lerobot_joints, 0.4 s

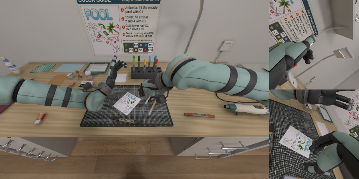R joints 102 62 -62 119 96 -79 68, 539 -50 128, 0 4 -100, 78 63 2, 31, tips 12 18 105, 20 61 106, 6 61 105. L joints 118 60 -116 110 -42 -77 -77, 608 30 240, 3 -90 44, -99 -9 -12, 0, tips 54 -80 67, 19 -57 83, 4 -59 87. Torso joints 88. Base. Head 0 23. Camera 276 0 430, 72 0 -69, 0 -100 0
{"right_j1.pos": 101.8, "right_j2.pos": 62.3, "right_j3.pos": -62.1, "right_j4.pos": 118.7, "right_j5.pos": 96.0, "right_j6.pos": -79.0, "right_j7.pos": 67.8, "right_grip.pos": 38, "right_thumb_x.pos": 12.1, "right_thumb_y.pos": 17.5, "right_thumb_z.pos": 104.5, "right_index_x.pos": 20.1, "right_index_y.pos": 61.1, "right_index_z.pos": 105.6, "right_middle_x.pos": 5.7, "right_middle_y.pos": 61.1, "right_middle_z.pos": 105.3, "left_j1.pos": 117.6, "left_j2.pos": 60.2, "left_j3.pos": -115.6, "left_j4.pos": 110.3, "left_j5.pos": -41.6, "left_j6.pos": -77.0, "left_j7.pos": -77.4, "left_grip.pos": 0, "left_thumb_x.pos": 53.9, "left_thumb_y.pos": -80.4, "left_thumb_z.pos": 66.7, "left_index_x.pos": 19.3, "left_index_y.pos": -57.4, "left_index_z.pos": 82.8, "left_middle_x.pos": 4.1, "left_middle_y.pos": -58.9, "left_middle_z.pos": 86.8, "t1.pos": 88.3, "forward.pos": 0.0, "left.pos": 0.0, "turn_left.pos": 0.0, "pan.pos": 0.1, "tilt.pos": 22.9}

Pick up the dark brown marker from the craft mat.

{"right_j1.pos": 114.0, "right_j2.pos": 45.9, "right_j3.pos": -74.6, "right_j4.pos": 115.5, "right_j5.pos": 92.7, "right_j6.pos": -96.0, "right_j7.pos": 111.7, "right_grip.pos": 38, "right_thumb_x.pos": 12.2, "right_thumb_y.pos": 17.6, "right_thumb_z.pos": 104.6, "right_index_x.pos": 20.1, "right_index_y.pos": 61.2, "right_index_z.pos": 105.5, "right_middle_x.pos": 5.7, "right_middle_y.pos": 61.2, "right_middle_z.pos": 105.3, "left_j1.pos": 116.6, "left_j2.pos": 59.7, "left_j3.pos": -115.3, "left_j4.pos": 108.3, "left_j5.pos": -44.9, "left_j6.pos": -78.0, "left_j7.pos": -74.7, "left_grip.pos": 0, "left_thumb_x.pos": 53.7, "left_thumb_y.pos": -80.5, "left_thumb_z.pos": 66.8, "left_index_x.pos": 19.3, "left_index_y.pos": -57.3, "left_index_z.pos": 82.7, "left_middle_x.pos": 4.1, "left_middle_y.pos": -58.8, "left_middle_z.pos": 86.7, "t1.pos": 88.4, "forward.pos": -0.1, "left.pos": -0.1, "turn_left.pos": 0.0, "pan.pos": 0.1, "tilt.pos": 22.9}
